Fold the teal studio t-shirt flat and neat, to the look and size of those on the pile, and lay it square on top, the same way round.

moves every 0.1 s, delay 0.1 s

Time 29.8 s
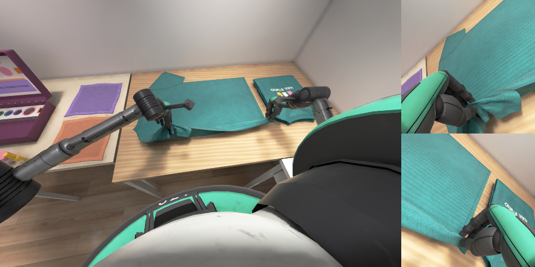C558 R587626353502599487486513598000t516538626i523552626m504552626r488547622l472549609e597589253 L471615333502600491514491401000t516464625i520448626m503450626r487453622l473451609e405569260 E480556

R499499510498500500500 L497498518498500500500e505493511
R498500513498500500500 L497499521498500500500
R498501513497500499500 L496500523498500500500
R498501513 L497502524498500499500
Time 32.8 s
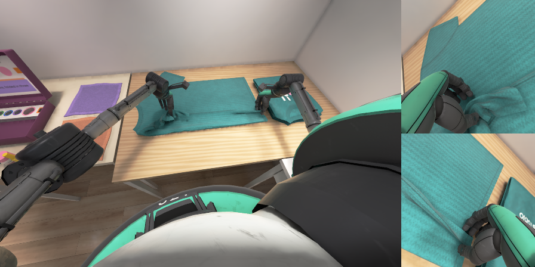C558 R584636372504596471486529595033t515522625i522571626m504569626r487568622l471573610e593586280 L466635367504597474514474404039t515480624i521427626m504425626r487426623l471427610e434565279 E480556

R499500503502500500500t500501500 L499500503501500500500
R499499505502500500500t500501500i500499500r500503500 L499500505502500500500e501495503
R499499508502500500500 L499499507502500500500e503493504
R498499511503500500500 L500499508502500500500t500499500e506493505
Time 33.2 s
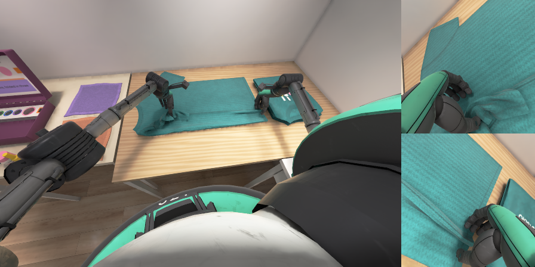C558 R584636374504596473486528595041t515519624i521575625m504575625r487575621l472577609e593586281 L465635368504597476514475404046t515484624i521424625m504423626r487423622l472421609e435564279 E480556

R498499512503500500500 L500499509502500501500e508493505
R498499513503500501500 L499499509502500501500e508493505
R498499513503501501500 L498498509502500500500e508494504
R498498513 L497496509503500500500e503495502
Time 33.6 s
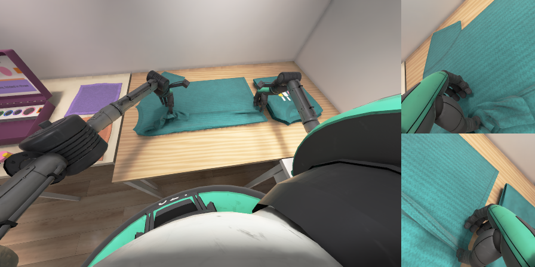C558 R583636379504597476485524596040t515519624i521574625m504575625r487575622l472577609e591585283 L465635372503598478514478403045t515483624i521424625m504423626r487423622l472421609e438561281 E480556

R498498513503500500500 L496494508505500501500e496496501
R498496514505500500500 L496491507506500501500e489497499
R498493514507500501500 L495487506506500501500
R499489513507500501500 L496485504506500501500
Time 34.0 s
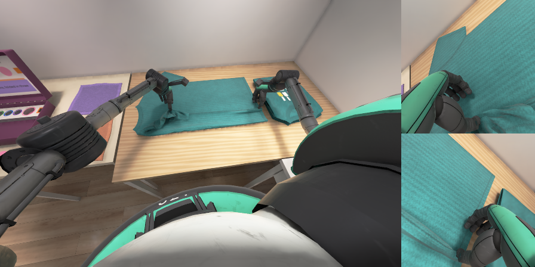C558 R582636384503598481486519597040t515519624i521574625m504575625r487575622l472577609e589585287 L464633376502599484514484402045t515483624i521424625m504423626r487423622l472421609e437559282 E480556

R500487511507500501500 L496484502506500501500
R501485508506500501500 L497484499505502500500
R502484504505500501500 L496484497503503500500
R503483501 L494483495502503500500
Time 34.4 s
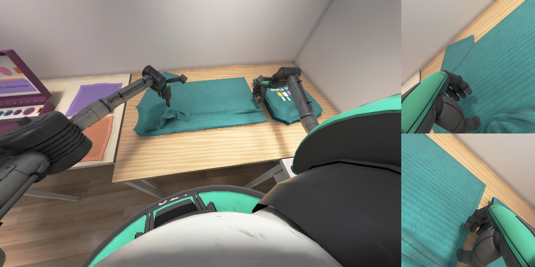C558 R582631390501599490486510598040t515519624i521574625m504575625r487575622l472577609e589585287 L462627377501600492513492401045t515483624i521424625m504423626r487423622l472421609e430558280 E480556

R503483499502500500500 L493482493501503500500
R503482499502500500500 L492482491501504500500
R504480498502500500500 L492482489501504500500
R505479497502500500500 L491483487502504500500
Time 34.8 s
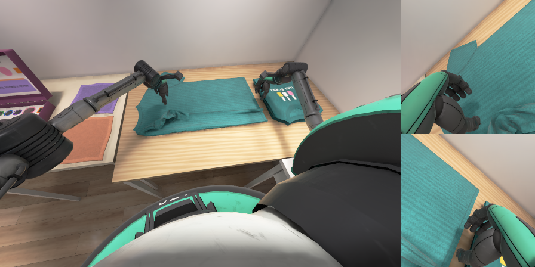C558 R583624390501600494486506599040t515519624i521574625m504575625r487575622l472577609e591584286 L459620375500600495509495401045t515483624i521424625m504423626r487423622l472421609e421557278 E480556

R504479497502500501500 L490482486502503500500
R504479496 L490482485501503500500
R504479495501500500500 L490482485501503500500
R505479494501500500500 L490483485501503500500
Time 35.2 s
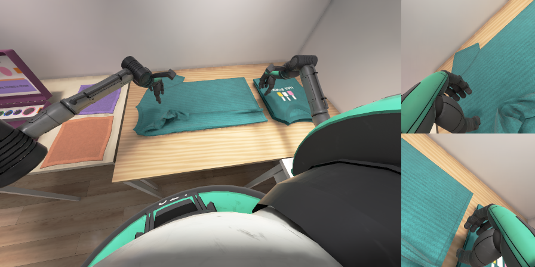C558 R585615389500600497486503599040t515519624i521574625m504575625r487575622l472577609e593583285 L455612369500600497504497400045t515483624i521424625m504423626r487423622l472421609e412556273 E480556

R505479493502500500500 L490483484501503500500
R506479492 L491483484
R505480491501500500500 L492484484501502500500
R505481491 L492485485501502500500
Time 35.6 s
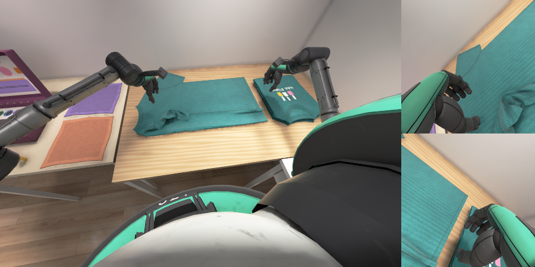C558 R587607386500600499486501599040t515519624i521574625m504575625r487575622l472577609e596582283 L452605363500600499500499400045t515483624i521424625m504423626r487423622l472421609e403554268 E480556

R505483492501499500500 L492487486500503500500
R503489495 L495491491
hold
L500500500500500500500
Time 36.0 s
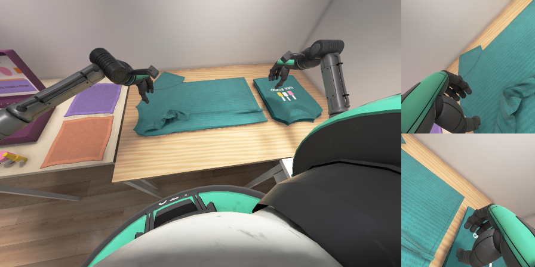C558 R589600383500600500485500599040t515519624i521574625m504575625r487575622l472577609e598581281 L449600358500600500497500400045t515483624i521424625m504423626r487423622l472421609e398552263 E480556

hold
L500500500
hold
R497499500 L497499498 B500499498
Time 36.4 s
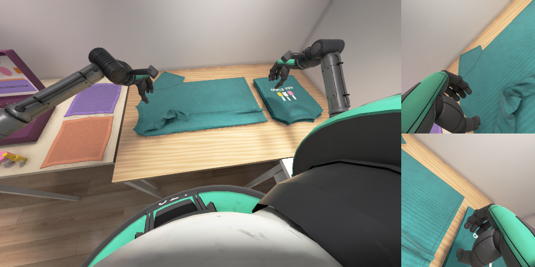C558 R589600383500600500485500599040t515519624i521574625m504575625r488575622l472577609e598581281 L449600358500600500497500400045t515483624i521424625m504423626r487423622l472421609e398552263 E480556

R492500501 L492500496500499500500 B501497496
R486500502500499501500 L487500494500498500500 B501494493
R482501503500498501500 L484500492500497500500 B501492490
R477501503500497500500 L481500490500497500500 B501490486
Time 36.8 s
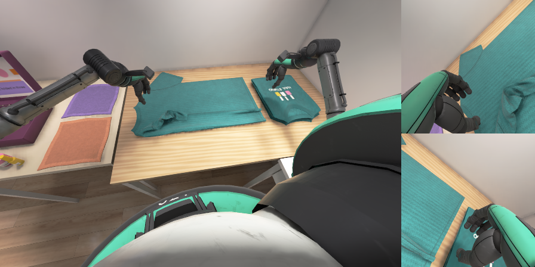C558 R585600384500600500484500599040t515519624i521574625m504575625r487575622l472577609e597581282 L445600356500600500499500400045t515483624i521424625m504423626r487423622l472421609e396552261 E480556

R473500502500496500500 L477500487500497500500 B502488484
R468499502500496500500 L472500484500497500500 B503486482
R466500502500496500500 L470500483500496500500 B503485481
R464500502500496500500 L469500482499495500500 B502485479
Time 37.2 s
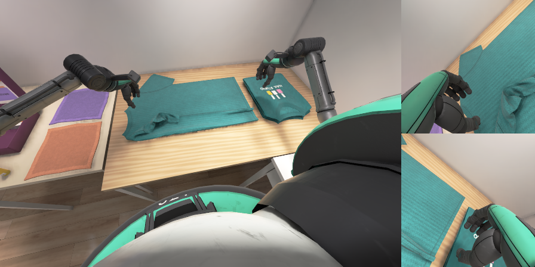C558 R573600385500600500479500598040t515519624i521574625m504575625r487575622l472577609e594582285 L435600350500600501503501400045t515483624i521424625m504423626r487423622l472421609e390552253 E480556

R462500501500496500500 L468500481499495500500e484492475 B502484479
R462499500500495500500 L468499479500496500500 B503484478
R463499500500495501500 L469499479500496500500 B503484479
R464500501500496501500 L471500481500496500500 B502484479
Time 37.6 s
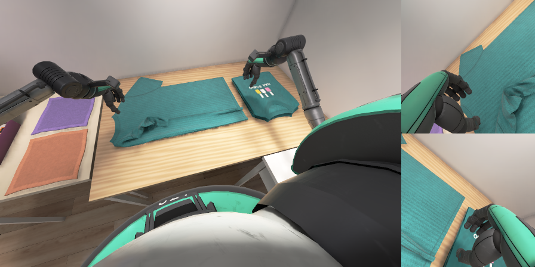C558 R558600385500600500473500596040t515519624i521574625m504575625r488575622l472577609e589583288 L421600342500600501510501400045t515483624i521424625m504423626r487423622l472421609e383549242 E480556

R466500500500496500500 L472500482500496500500 B502485481
R470499498500496500500 L476500482500497500500 B502487482
R474499498500497500500 L479500483499497500500 B502489485
R477499498500498500500 L482500486499497500500 B502490487
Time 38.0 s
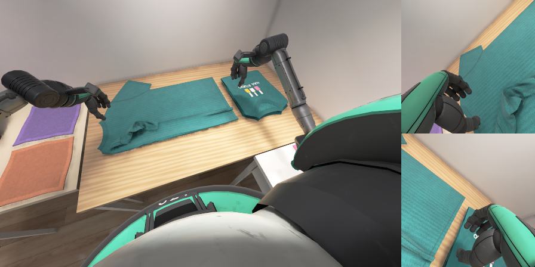C558 R544600385500600500468500595040t515519624i521574625m504575625r488575622l472577609e584584292 L411600334500600501515501401045t515483624i521424625m504423626r487423622l472421609e379547232 E480556

R481500498500498500500 L485499489 B501492490
R488500499 L490500493500499500500 B501495493
R494500499 L495500496 B500497496
hold
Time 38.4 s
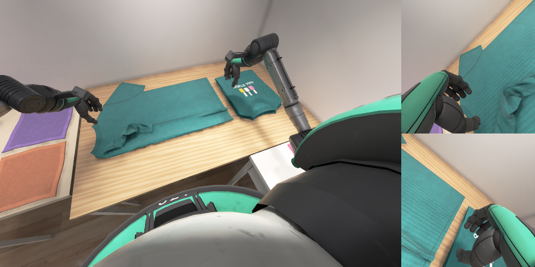C558 R538600385500600500466500594040t515519624i521574625m504575625r488575622l472577609e582584293 L405600331500600500518500402045t515483624i521424625m504423626r487423622l472421609e378546227 E480556

L499500499
hold
hold
hold
R500503498t500503500i500498500m500498500r500497500l500497500 L503500497502500501500t500498500i500502500m500503500r500502500l500502500
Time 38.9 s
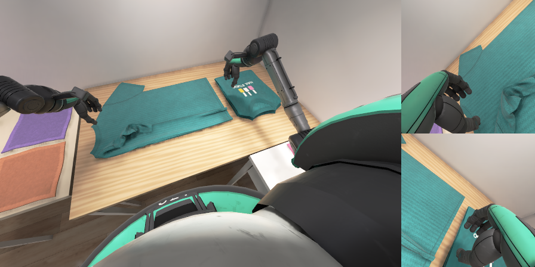C558 R538600385500600500466500594040t515519624i521574625m504575625r488575622l472577609e582585293 L405600330500600500518500402045t515483624i521424625m504423626r487423622l472421609e378546227 E480556

R499506495t500509500i500492500m500492500r500492500l500491500 L506501493505500501500t500495499m500502499
R498508492t500512500i500489500m500489500r500488500l500487500 L508502490507499501500t500498500m500502500
R498510491t500511500i500489500m500489500r500488500l501487500 L509503489507499501500t500495500i500502500m500502500
R499511492t500510500i500490500m500489500r500493500l501495500 L510504489508500502500t500501500i500501500m501500500
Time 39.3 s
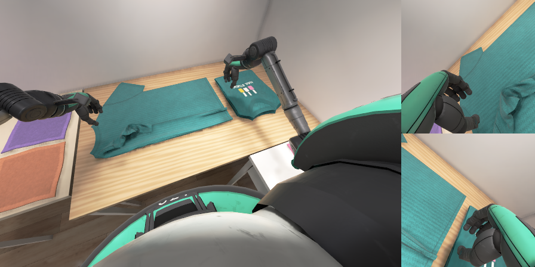C558 R537602383500600500466500594027t515526624i521567625m504568625r487568622l472569609e583586291 L407600328499600506518506402039t515480624i521425625m504425625r487425622l472423609e378546223 E480556

R499513492t501506498i500497499m500499500r500496500l500497500 L510505489509500502500t500501500
R499513492t500499500i500499500m500499500r500498500l500498500 L511506490509499501500i500499500
R498514491t500501500i500499500m499500500r500497500l500497500 L511507490509499501500
R498515491t501510497i500493499m500495499 L511508490510499502500
